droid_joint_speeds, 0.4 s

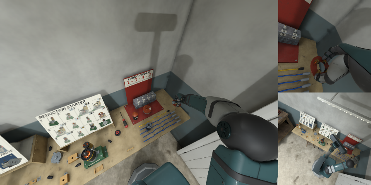R joints -48 39 97 6 -3, 473 479 297, 3 -1 -100, 64 77 1, 51, tips 16 18 124, 25 82 124, 7 88 126. Torso joints 834. Base. Head 62 50. Camera -21 241 961, 30 57 -77, 88 -47 0

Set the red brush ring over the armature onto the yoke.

[0.00, 0.01, -0.01, 0.00, 0.00, 0.62, 0.000, 0.000, 0.000, 0.000, 0.000, 0.000, 0.000, 0.000, 0.000, 0.000, -0.107, 0.000, 0.000, 0.00, 0.00]
